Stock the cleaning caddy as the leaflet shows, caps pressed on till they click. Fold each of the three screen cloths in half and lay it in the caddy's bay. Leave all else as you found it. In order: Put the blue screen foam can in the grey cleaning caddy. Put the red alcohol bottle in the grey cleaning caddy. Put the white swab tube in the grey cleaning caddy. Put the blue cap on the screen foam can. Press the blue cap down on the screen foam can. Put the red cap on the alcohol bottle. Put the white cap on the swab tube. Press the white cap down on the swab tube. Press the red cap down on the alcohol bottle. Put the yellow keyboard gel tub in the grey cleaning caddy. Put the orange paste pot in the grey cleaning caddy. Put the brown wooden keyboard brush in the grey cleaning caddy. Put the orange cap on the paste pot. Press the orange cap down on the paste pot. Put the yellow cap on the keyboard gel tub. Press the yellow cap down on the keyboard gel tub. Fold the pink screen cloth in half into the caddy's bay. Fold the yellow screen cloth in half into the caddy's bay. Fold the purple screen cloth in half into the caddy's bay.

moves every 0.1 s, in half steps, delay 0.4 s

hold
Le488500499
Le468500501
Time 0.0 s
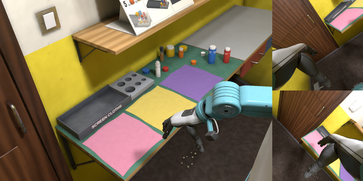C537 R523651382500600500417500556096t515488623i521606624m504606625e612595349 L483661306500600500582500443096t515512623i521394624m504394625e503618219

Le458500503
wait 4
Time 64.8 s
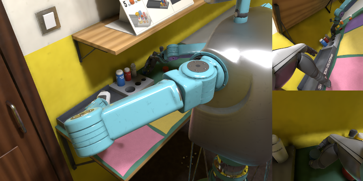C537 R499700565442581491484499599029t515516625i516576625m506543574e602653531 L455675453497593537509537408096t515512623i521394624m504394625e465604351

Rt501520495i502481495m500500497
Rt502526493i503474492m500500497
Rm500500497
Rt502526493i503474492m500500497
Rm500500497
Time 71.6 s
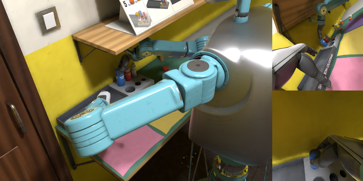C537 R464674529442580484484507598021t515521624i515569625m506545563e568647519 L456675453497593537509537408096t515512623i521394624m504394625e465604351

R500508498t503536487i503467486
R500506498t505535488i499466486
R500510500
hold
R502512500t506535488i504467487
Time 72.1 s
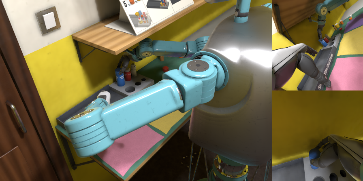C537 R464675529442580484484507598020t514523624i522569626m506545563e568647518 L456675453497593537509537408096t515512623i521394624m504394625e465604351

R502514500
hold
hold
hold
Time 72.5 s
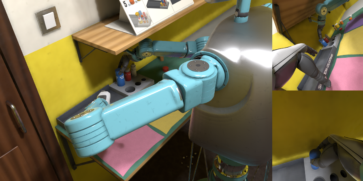C537 R464675529441579485484507598020t514522624i515569625m506545563e568647518 L456675453497593537509537408096t515512623i521394624m504394625e465604351

R500506500
R500500500t503527492i501474491
R500500500t501510498i500491498
Rt500499500i500501500
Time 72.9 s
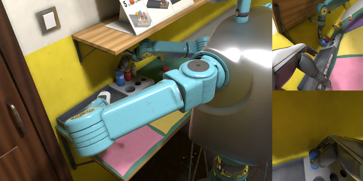C537 R464675529441579485484507598020t516522624i518569625m506545563e569647518 L456675453497593537509537408096t515512623i521394624m504394625e465604351

Rt500499500
Rt500498500i501501500
Rt500498500i500502500
Rt500494500i500506500m500500502
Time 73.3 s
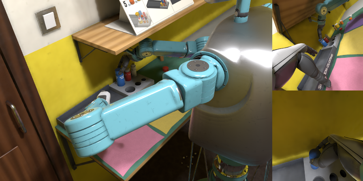C537 R464674529442580484484507598021t516521624i518570625m506545563e568647518 L455675453497593537509537408096t515512623i521394624m504394625e465604351

Rt500493500i498509500m500499506
Rt500496500i498506500m500500506
Ri498502500m500500506
Ri498500500m500500506
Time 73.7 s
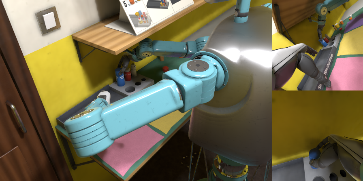C537 R464675529442580484484508598025t515518624i518573626m506545563e568647518 L455675453497593537509537408096t515512623i521394624m504394625e465604351

Rt500501500
hold
hold
R500494500502500500500m500500501
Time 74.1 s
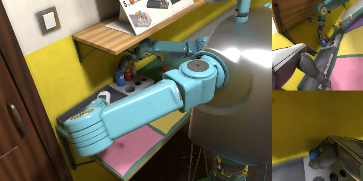C537 R464675529442580484484508598033t515514624i516579626m506544570e568647518 L455675453497593537509537408096t515512623i521394624m504394625e465604351

R500488498506500499500e499492508
R500480496508500499500
R502478498510500501500
R502478498508500501500
R502484498506500499500
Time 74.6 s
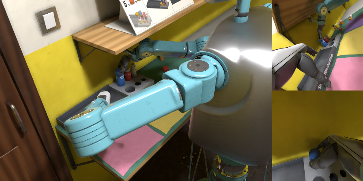C537 R464674529442580485484507598032t515514624i515579626m506544574e568647518 L455675453497593537509537408096t515512623i521394624m504394625e465604351

R500492498504500500500
hold
R500500500
hold
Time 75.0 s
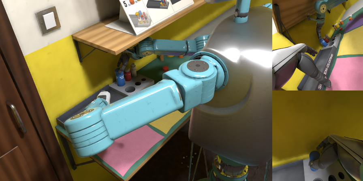C537 R465670528442581490484501599032t515514624i515579626m506544574e568646520 L455675453497593537509537408096t515512623i521394624m504394625e465604351

hold
Rt500505500i500495500
hold
Ri500495500
Rt500504500i500494500
Rt500504500i500494500
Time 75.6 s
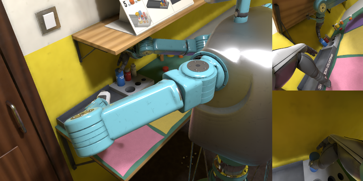C537 R465669528442581491484499599032t515514624i515579626m506544574e567645520 L455675453497593537509537408096t515512623i521394624m504394625e465604351

Rt500504500i500494500
Rt500504500i500494500
Rt500504500i500494500
Rt500504500i500494500
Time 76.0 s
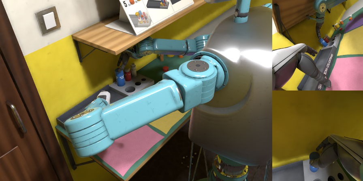C537 R465669528442581491484499599024t516520624i515573626m506544574e567645520 L455675453497593537509537408096t515512623i521394624m504394625e465604351

Rt499505500i500494500
Rt499505500i500494500
Rt500505500i501494500
Rt500505500i501494500
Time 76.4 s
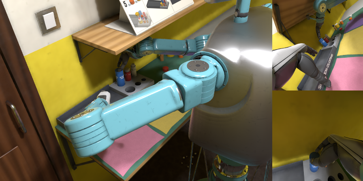C537 R465669528442581491484499599016t516524625i515566626m506544574e567645520 L455675453497593537509537408096t515512623i521394624m504394625e465604351

Rt500505500i501494500
Rt500505500i501494500
Rt500505500i501494499
Rt500505500i500496499
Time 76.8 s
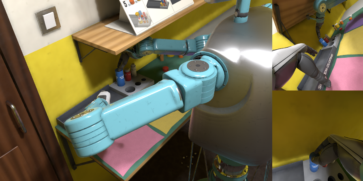C537 R465669528442581491484499599007t515530625i516559626m506544574e567645520 L455675453497593537509537408096t515512623i521394624m504394625e465604351

Rt500505500
Rt500505500
Rt500506500
Rt500505498i501495498
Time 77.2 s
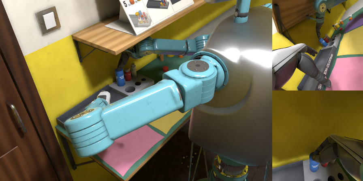C537 R465669528442581491484499599000t515535625i517552626m506544574e567645520 L455675453497593537509537408096t515512623i521394624m504394625e465604351

Rt500508497i501492497m500500497
Rt500504498i501495498
Rm500500497
R500502500m500500497
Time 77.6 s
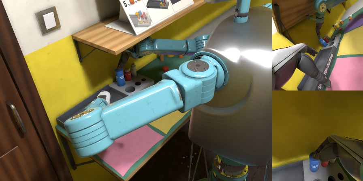C537 R465669528442581491484499599000t515540625i517552626m506544574e567645520 L455675453497593537509537408096t515512623i521394624m504394625e465604351

R500506500i501496499m500500497
R500508500m500500497
R500510500t501503499
R500512500
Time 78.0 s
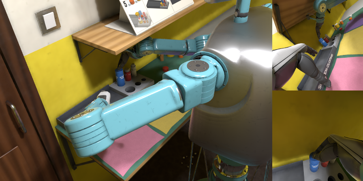C537 R465669528442581491484499599000t515540624i517551625m506544571e567645520 L455675453497593537509537408096t515512623i521394624m504394625e465604351

R498514500t501515494i502484494
R498516502t502526487i505473486m500500499
R498520502t502532482i506467480m500500497
R500520502t502527485i505471483
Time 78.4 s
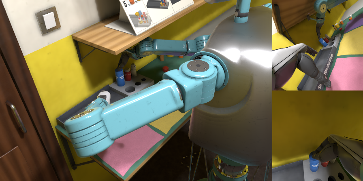C537 R465670528442581491484499599000t516540624i517551626m506544568e568646519 L456675453497593537509537408096t515512623i521394624m504394625e465604351

R500522502500500498500t501520490i504479489m500500497
R500524504t503529483i507470481m500500497
Rt503530484i507469481
R498526502m500501498
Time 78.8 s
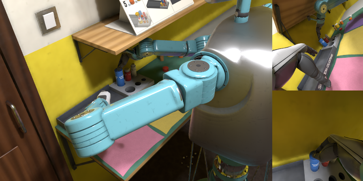C537 R464670528441580491483499599000t517542623i517550625m506544566e568646519 L456675453496593537509537408096t515512623i521394624m504394625e465604351

hold
Rt503531484i507469481
hold
hold
R500520502t503531484i507468481
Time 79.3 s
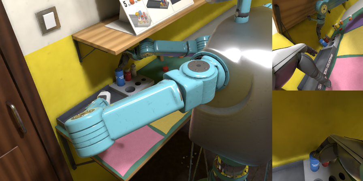C537 R464671528441580491483499599000t517542623i517550625m506544563e568646519 L456675453496593537509537408096t515512623i521394624m504394625e465604351

R500516502
R500508502
R500500502
R498494502
R498492502
Ri507467480
R500496500
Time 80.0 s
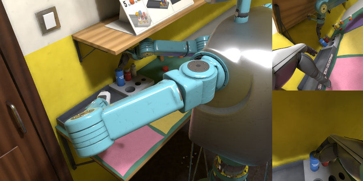C537 R464670528441580491483499599000t516542623i517550625m506545562e568646519 L456675453496593537509537408096t515512623i521394624m504394625e465604351

hold
hold
hold
R510502501t504524489i506473486m500501498
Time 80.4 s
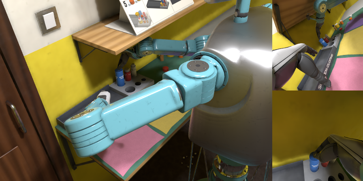C537 R464669528442581491483499599000t514543623i517550625m506545562e567646519 L455675453497593537509537408096t515512623i521394624m504394625e465604351

R521502504t503519491i505478489
R533502506t502513494i503485493m500499501
R545502509t501502498i501498498m500497507e539512524
R560504512t501491500i500510501m500498512e554514530
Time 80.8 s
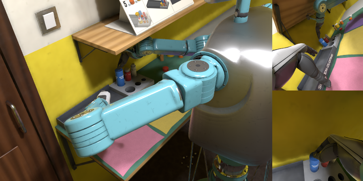C537 R464669528442581491483499599000t514543623i517550625m506545562e567646519 L455675453497593537509537408096t515512623i521394624m504394625e465604351

R570504514t500492500
R572504518t500488501i499512502
R573506524t500493501i499507501m500500503
R574510532t500494501i499506500m500500502
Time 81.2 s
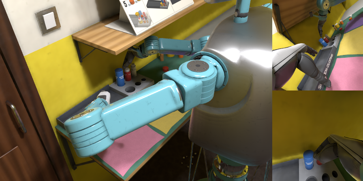C537 R472669530442581491483499599000t515541623i517552625m506543565e573648522 L455675453497593537509537408096t515512623i521394624m504394625e465604351

R577514540e582498531
R577514544t500496500i499505499
R577514546t500498500i499503500
R577514546t500495500i499506500
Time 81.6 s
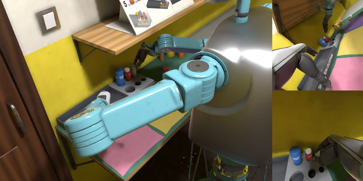C537 R488670534442581491483499599008t515530623i516563627m506543573e587651528 L455675453497593537509537408096t515512623i521394624m504394625e465604351

R577514546i500504500
R575516546t500494501i500506500e585472519
R571520547t500498501i500503500e580466515
R564528549t501495500i500506500e571470508
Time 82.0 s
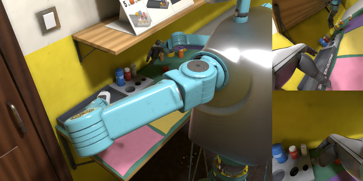C537 R504673543442581491483499599014t515527624i515568626m506543574e605651533 L455675453497593537509537408096t515512623i521394624m504394625e465604351

R558534550t501498500i500502500e561474503
R550542551t501494500i500505500e550478501
R543546548t500498500i500501500e540482498
R535544540t500495500i500504500
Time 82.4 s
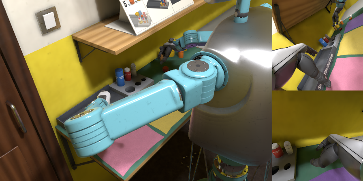C537 R520677553442581491483499599021t514522625i515573626m506543574e623645537 L455675453497593537509537408096t515512623i521394624m504394625e465604351

R524542532t500498500i500501500
R508538521t500497500i500503500
R495534511
R486530502i500501499
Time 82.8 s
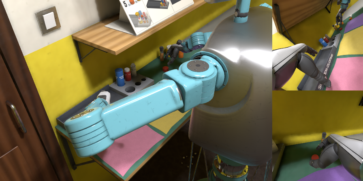C537 R530686563442581491483499599028t515518624i515577626m506543574e634641537 L455675453497593537509537408096t515512623i521394624m504394625e465604351

R480530498
R480526498
R483522496
R490516497
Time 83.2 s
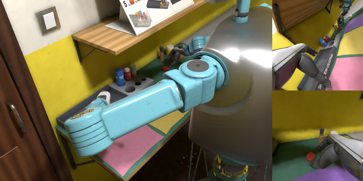C537 R531693567442581491483499599032t515515624i515580626m506543574e635642536 L455675453497593537509537408096t515512623i521394624m504394625e465604351

R494512499
hold
hold
hold
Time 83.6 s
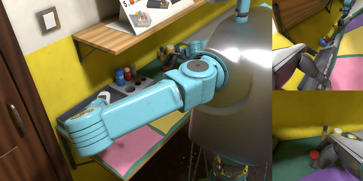C537 R527699566442581491483499599032t515515624i515580625m506543574e631646534 L455675453497593537509537408096t515512623i521394624m504394625e465604351

R498502500
Rt500503500i500498500
R498502500t500505500i500495500
Rt500505500
Rt500504500i500495500
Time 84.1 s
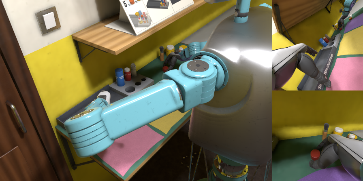C537 R527700566442581491483499599032t515515624i515580625m506543574e630648533 L455675453497593537509537408096t515512623i521394624m504394625e465604351

Rt500504500i500496500
Rt500504500i500496500
Rt500504500i500496500
Rt500504500i500496500
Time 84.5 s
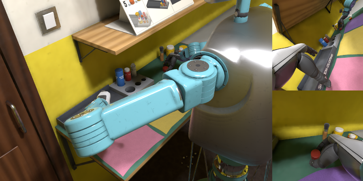C537 R527700566442581491483499599025t515519624i515575625m506543574e629648533 L455675453497593537509537408096t515512623i521394624m504394625e465604351

Rt500504500i500496500
Rt500500499i499500500
Rt500504499i500496499m500500499
Rt500508498i501492498m500500497
Rt501510498i502490498
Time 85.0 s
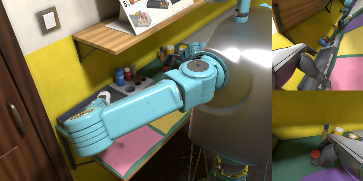C537 R527700566442581491483499599019t515523624i515571625m506543574e629648533 L455675453497593537509537408096t515512623i521394624m504394625e465604351

Rm500500497
Rt501510498i501491498m500500497
Rm500500497
Ri501490498m500500497
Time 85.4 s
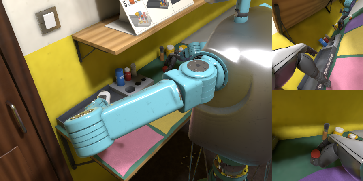C537 R527700566442581491483499599017t515525624i515569625m506543573e629648533 L455675453497593537509537408096t515512623i521394624m504394625e465604351

Rt501510498m500500497
R500496500t501511498m500500497
R500490500m500500497
R498480500
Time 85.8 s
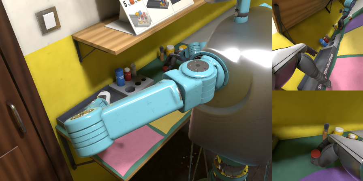C537 R527700566442581491483499599016t515525624i516569625m506544569e629648533 L455675453497593537509537408096t515512623i521394624m504394625e465604351

R496470496m500501497
R487460489
R476454481e485490512
R463450472e473496511
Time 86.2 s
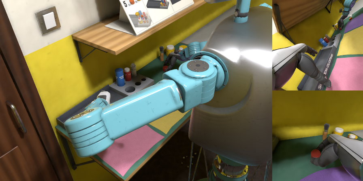C537 R527699566442581491483499599016t515526624i516569625m507544566e629647534 L455675453497593537509537408096t515512623i521394624m504394625e465604351

R454452463e462506506
R449452457e452512501
R447454457e446512500
R443458456e439512497
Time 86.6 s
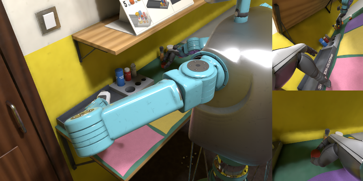C537 R524691564442581491483499599016t515526624i516569625m507545563e628646535 L456675453497593537509537408096t515512623i521394624m504394625e465604351

R441464454
R438470452
R436480453
R434486453
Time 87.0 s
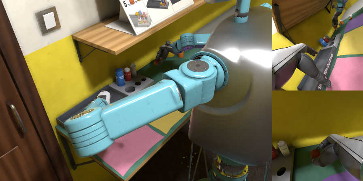C537 R514681556442581491483499599016t515526624i516569625m507545563e619647536 L455675453496593537509537408096t515512623i521394624m504394625e465604351

R433488457e425504480
R432490463e428498482
R433494473
R436498483
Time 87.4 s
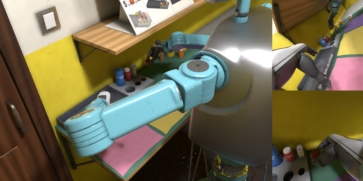C537 R501675546442581491483499599016t515526624i516569625m507545563e605651533 L455675453497593537509537408096t515512623i521394624m504394625e465604351

R441500494
R452502501
R462504504
R474504505
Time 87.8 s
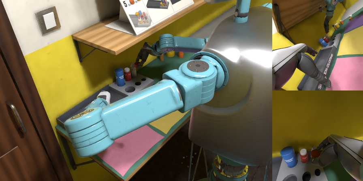C537 R486673538442581491483499599016t515526624i516569625m507545563e589651529 L455675453496593537509537408096t515512623i521394624m504394625e465604351

R484502504
R492500503
hold
hold
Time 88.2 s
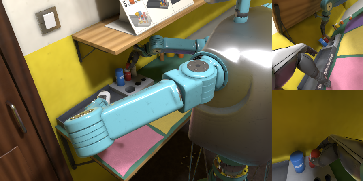C537 R476674538442581491483499599016t515526624i516569625m507545563e579649526 L455675453497593537509537408096t515512623i521394624m504394625e465604351

hold
R500502500
R498504500498500500500
R498506500496500498500
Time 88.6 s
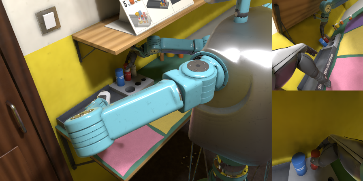C537 R473674538442581491483499599016t515526624i516569625m507545563e578649525 L455675453497593537509537408096t515512623i521394624m504394625e465604351

R498506500494500499500
R498504502
R498502500496500500500
R498502500
hold
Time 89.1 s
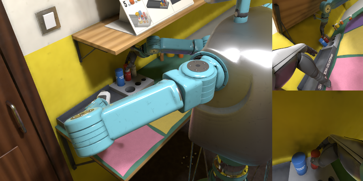C537 R473675538442581489483501599016t515526624i516569625m507545563e577649525 L455675453497593537509537408096t515512623i521394624m504394625e465604351

hold
hold
hold
R502502500
